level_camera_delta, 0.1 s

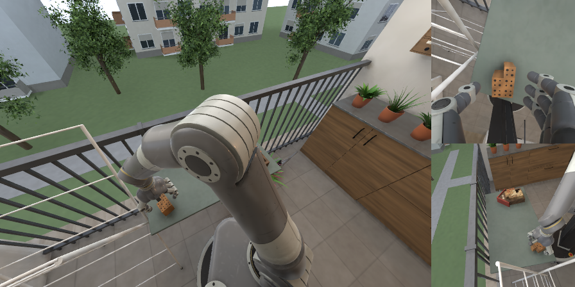R -265 700 243, 0 100 0, 72 0 69, 93, tips 0 -59 176, 30 58 178, 0 57 178, -30 57 178. Base. Camera 805, 0 76 65, 100 0 0

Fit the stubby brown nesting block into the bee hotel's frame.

R501509500500500500492t500503500i500495500m500495500r500495500 B500500500
